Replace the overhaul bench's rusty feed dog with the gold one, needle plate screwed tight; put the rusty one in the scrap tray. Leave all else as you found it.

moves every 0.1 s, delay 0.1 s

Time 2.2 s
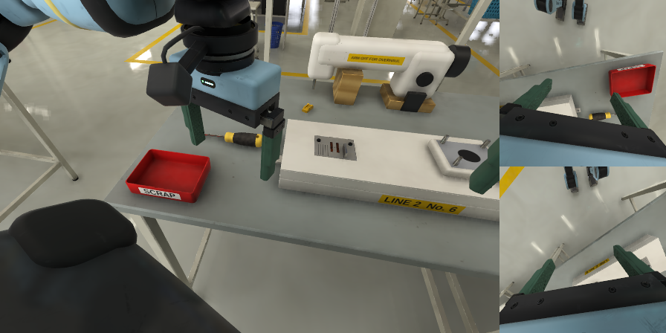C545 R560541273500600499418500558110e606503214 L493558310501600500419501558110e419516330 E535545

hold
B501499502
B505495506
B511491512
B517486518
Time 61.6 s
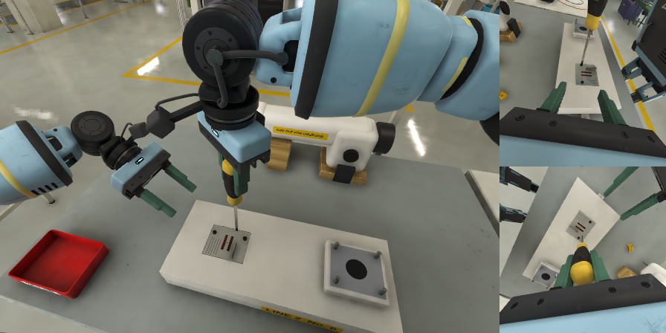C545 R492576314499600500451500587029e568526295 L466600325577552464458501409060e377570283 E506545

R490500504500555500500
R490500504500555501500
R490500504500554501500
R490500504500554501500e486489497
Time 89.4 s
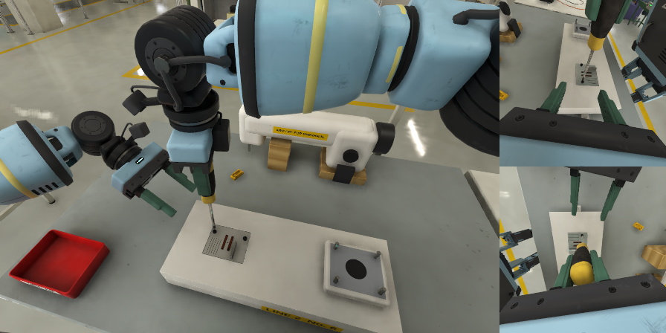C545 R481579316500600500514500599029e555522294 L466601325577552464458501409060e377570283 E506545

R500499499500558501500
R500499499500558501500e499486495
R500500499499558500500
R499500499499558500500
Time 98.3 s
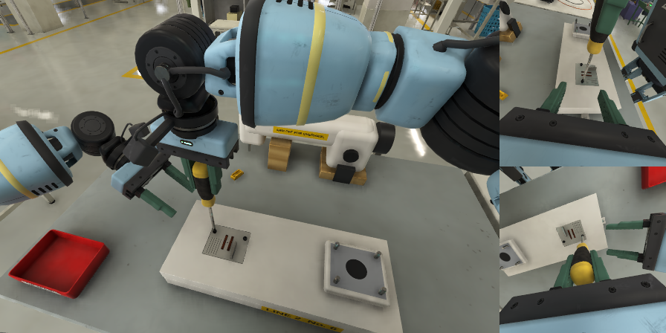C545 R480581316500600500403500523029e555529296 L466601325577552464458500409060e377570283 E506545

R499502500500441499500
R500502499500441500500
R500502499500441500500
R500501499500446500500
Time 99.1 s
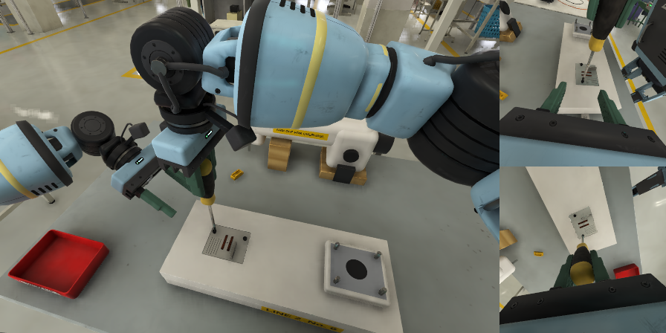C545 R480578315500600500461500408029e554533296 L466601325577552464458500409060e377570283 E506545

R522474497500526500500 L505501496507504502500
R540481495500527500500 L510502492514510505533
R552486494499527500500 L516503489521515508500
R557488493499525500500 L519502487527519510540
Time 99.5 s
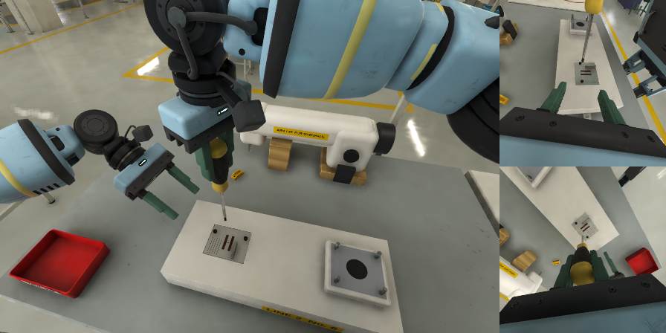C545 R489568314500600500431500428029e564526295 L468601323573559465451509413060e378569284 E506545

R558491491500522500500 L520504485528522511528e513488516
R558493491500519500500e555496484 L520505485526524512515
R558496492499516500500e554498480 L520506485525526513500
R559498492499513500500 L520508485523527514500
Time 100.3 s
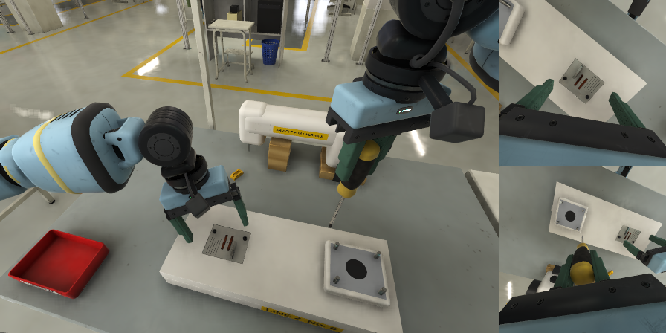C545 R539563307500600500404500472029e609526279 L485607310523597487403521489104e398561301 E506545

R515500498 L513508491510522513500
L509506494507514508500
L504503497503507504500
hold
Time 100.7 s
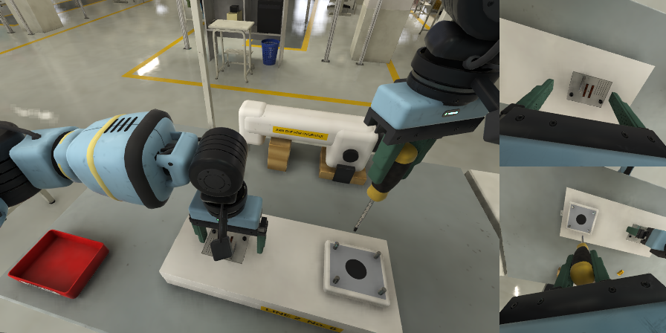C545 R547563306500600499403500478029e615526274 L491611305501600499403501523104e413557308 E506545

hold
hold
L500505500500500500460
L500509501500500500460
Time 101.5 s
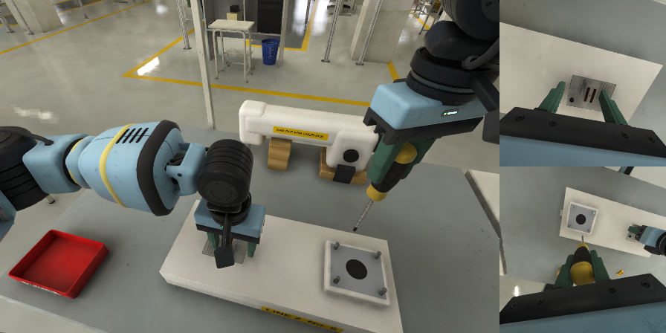C545 R547563306500600499403500477029e615526274 L492615305501600499403501525056e414560308 E506545

L500505500500500500473
L500502500
hold
L500500500500500500478
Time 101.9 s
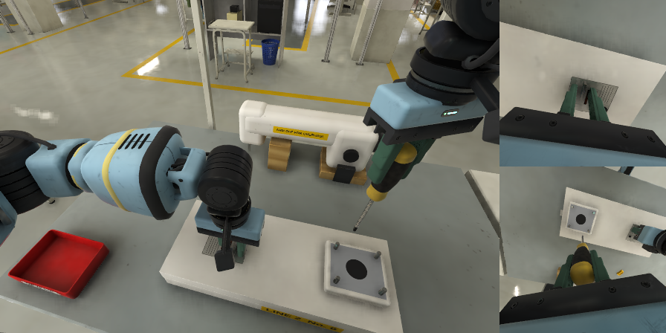C545 R547563306500600499403500477029e615526274 L492617306501600499403501525022e414561307 E506545

hold
hold
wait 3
L500499500
L500497500
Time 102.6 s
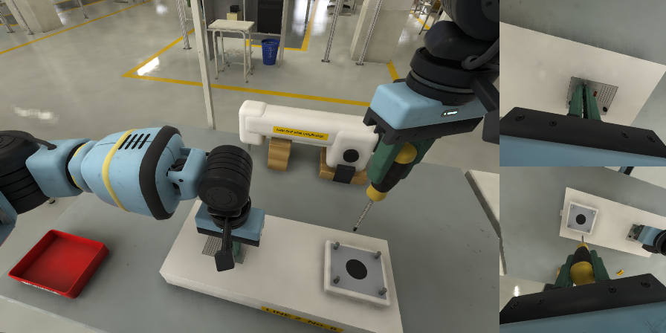C545 R547563306500600499403500477029e615526274 L492617306501600499403501525004e414561307 E506545

hold
L500497500
hold
L500498500
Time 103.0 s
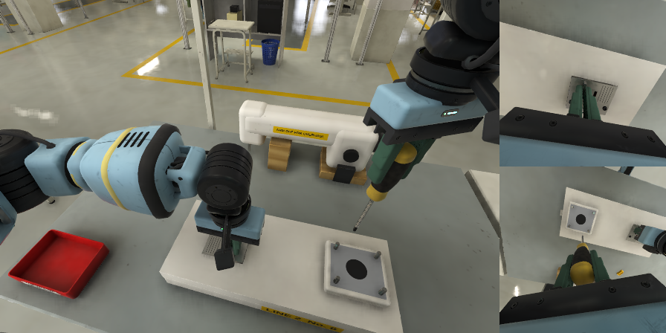C545 R547563306500600499403500477029e615526274 L492616306501600499403501525004e414561307 E506545

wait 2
L500499500
hold
L500499500
L500499500
L500498500
L500498500
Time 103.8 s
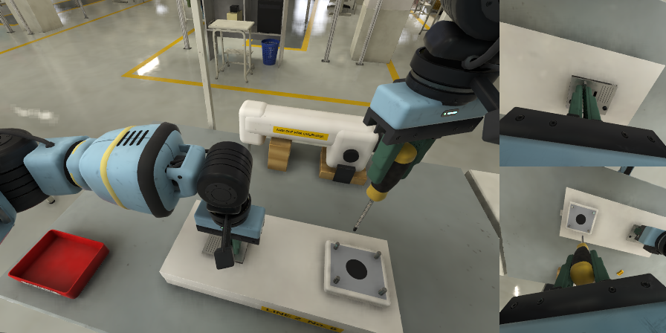C545 R547563306500600499403500477029e615526274 L492616306501600499403501525004e414560307 E506545

L500497500
L500496500
L500494500
L501493503
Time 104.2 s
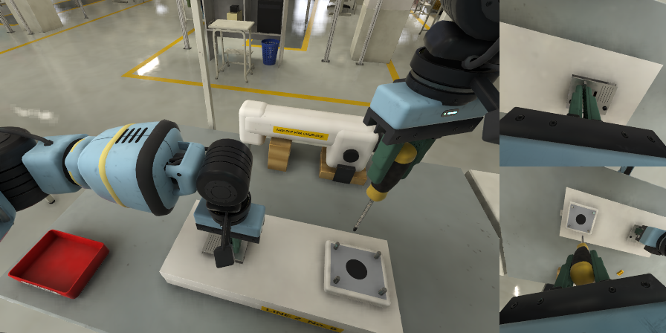C545 R547563306500600499403500477029e615526274 L492614306501600499403501525004e414560308 E506545

L502492509
L505495518
L507498526
L508500530e511495503
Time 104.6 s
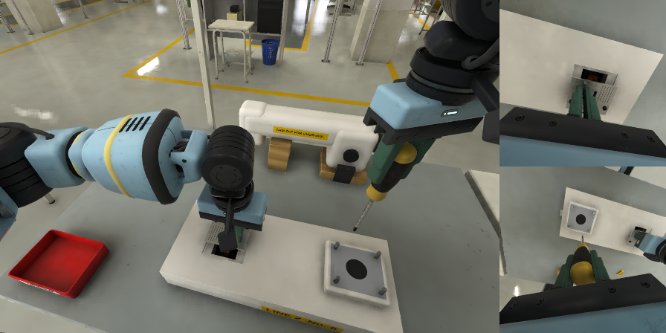C545 R547563306500600499403500477029e615526274 L493612311501600499403501526004e415558308 E506545

L507500530501501500500
L506499526
L505500520
L503503511
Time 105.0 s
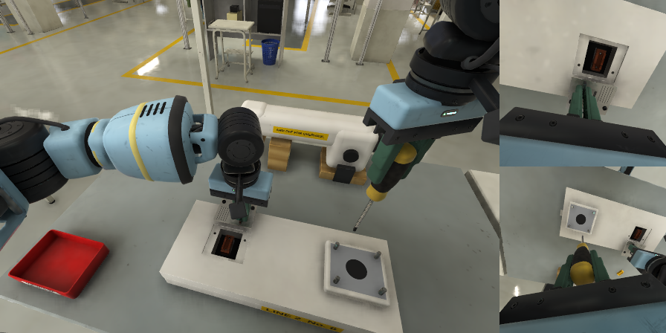C545 R547563306500600499403500477029e615526274 L496612323501600499404501526004e420557309 E506545

L501507503
L500508500
L500507500
L500506500
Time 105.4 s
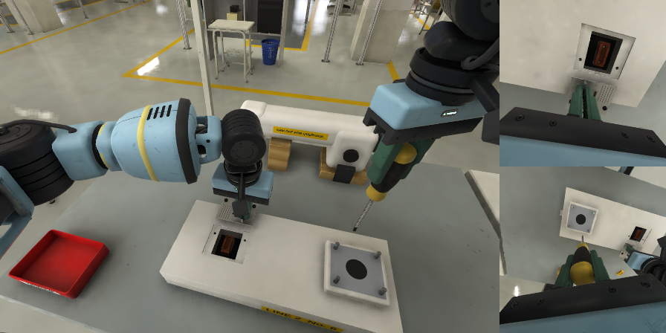C545 R547563306500600499403500477029e615526274 L497615325501600500404501526004e421559309 E506545

L500504500
hold
hold
hold
L500500500500500500520
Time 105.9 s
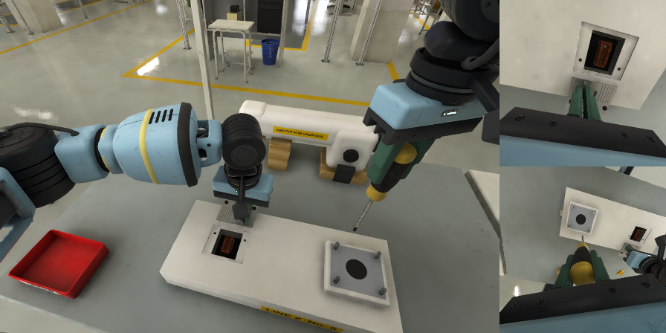C545 R547563306500600499403500477029e615526274 L497617325501600500404501526004e421560309 E506545

hold
hold
hold
L499496499
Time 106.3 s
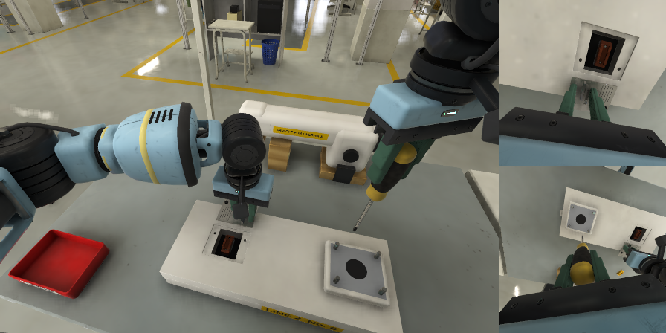C545 R547563306500600499403500477029e615526274 L497617325501600500404501526024e421560309 E506545

L499489499
L497487495500500500522
L492492486
L487498477500500501540
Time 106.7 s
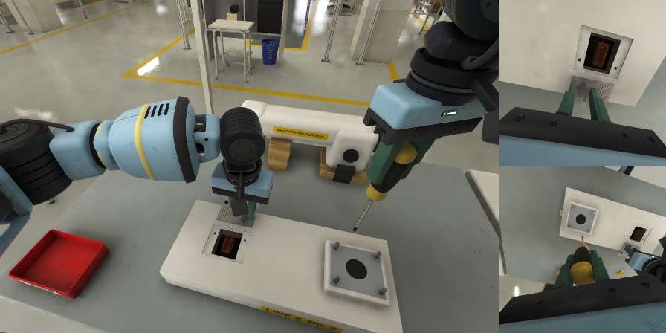C545 R547563306500600499403500477029e615526274 L496613324501600500404501526032e420558309 E506545

L484502472500500501529e483499496
L485504474500500500530e484499496
L488503480500500500500
L493502487
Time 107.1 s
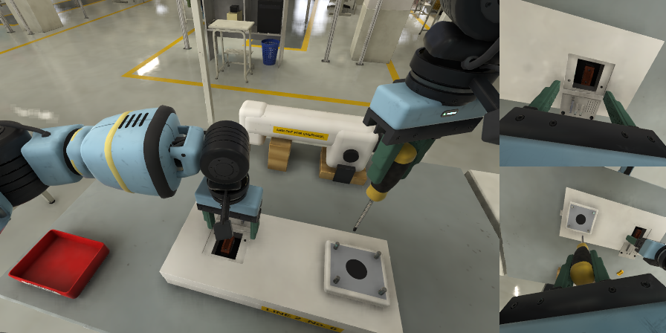C545 R547563306500600499403500477029e615526274 L490613314500600500404500526089e413558308 E506545

hold
hold
hold
L500504500500500500460
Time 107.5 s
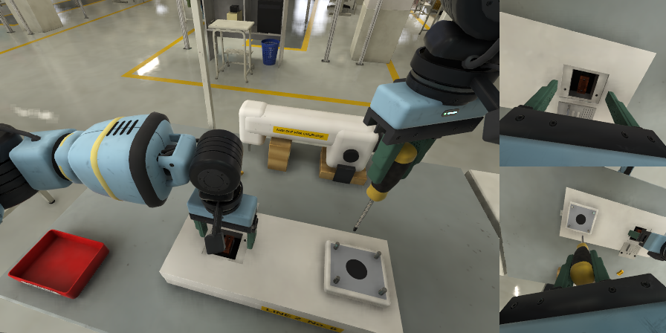C545 R547563306500600499403500477029e615526274 L488614310500600500404500526090e411558307 E506545

L499509500500500500460
L499511500499500500460
L500511500499500500460
L500511500500500500469
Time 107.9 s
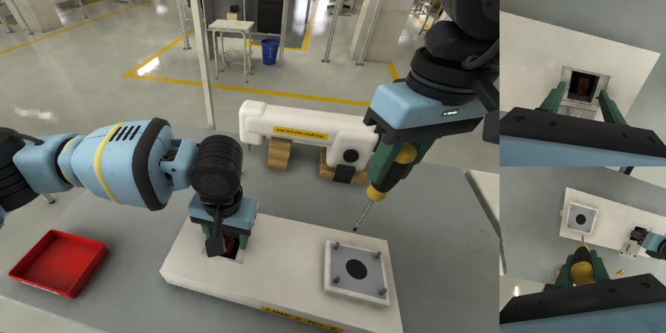C545 R547563306500600499403500477029e615526274 L488617310500600500404500526055e411560307 E506545

L500509500
L498507501500499501473
hold
hold
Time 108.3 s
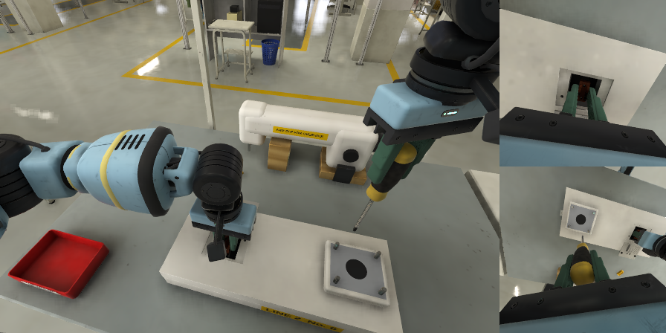C545 R547563306500600499403500477029e615526274 L488620310500600499403500526017e411562306 E506545

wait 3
L500498500
L500495500
L500492500
L500490500
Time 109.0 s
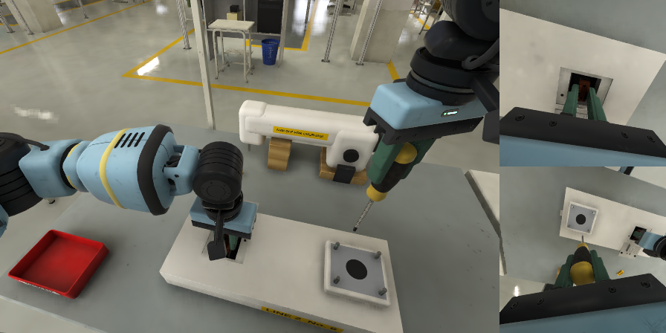C545 R547563306500600499403500477029e615526274 L488619310500600499403500526017e411561306 E506545

L500486500
L500483500
L500482500
L500483500
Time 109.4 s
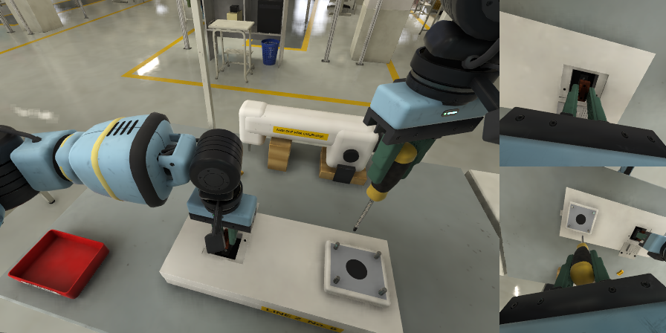C545 R547563306500600499403500477029e615526274 L488613310500600500403500526017e411559307 E506545

L500490500
hold
hold
L488499498500493500500
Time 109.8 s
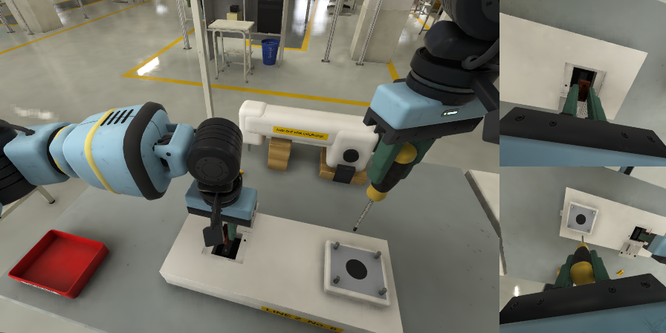C545 R547563306500600499403500477029e615526274 L488609310500600499403500526017e411556307 E506545

L473499496500486500500e473496491
L458499494500479500500
L448498493500472500500
L444499492500470500500
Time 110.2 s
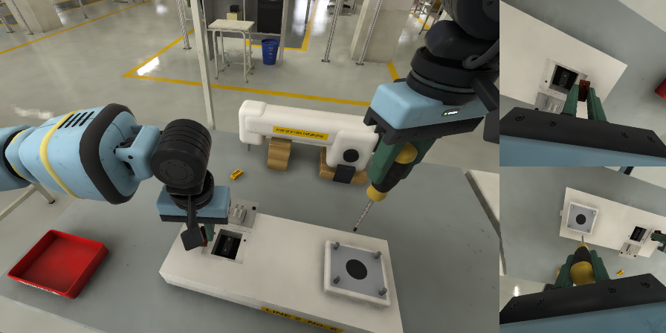C545 R547563306500600499403500477029e615526274 L474609308500600500400500501017e400555303 E506545

L443501492500470500500
L442503491500469501500
L442505491500469501500e453495453
L443508492500469501500e458495450
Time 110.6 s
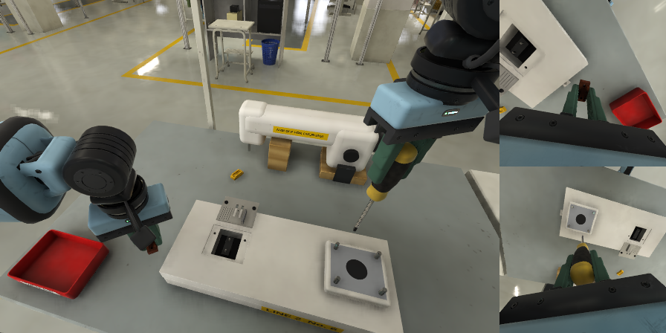C545 R547563306500600499403500477029e615526274 L449609305500600500411500455017e377555287 E506545

L443510492500469500500e464494447
L443511492500470500500
L443511492500470501500
L444511492500471501500
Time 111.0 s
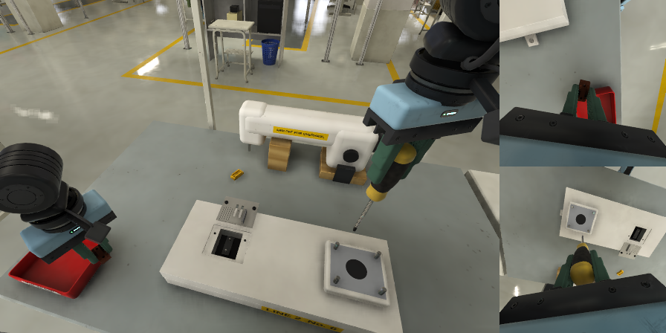C545 R547563306500600499403500477029e615526274 L424614302500600500440500420017e360553264 E506545

L449510492500473500500
L464510495501481500500
L479509497500489501500
L491505499500495501500
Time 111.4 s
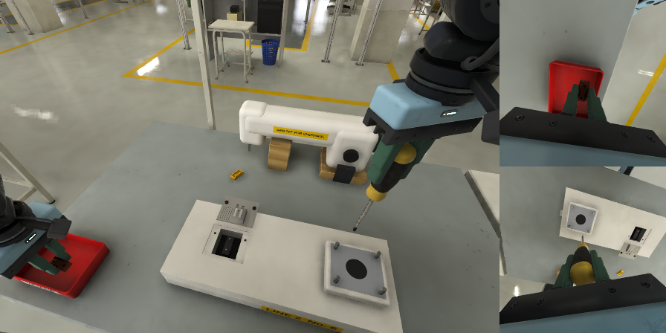C545 R547563306500600499403500477029e615526274 L405619300500600500471500404017e354550245 E506545

hold
L500500500
hold
L500502500
L500511501
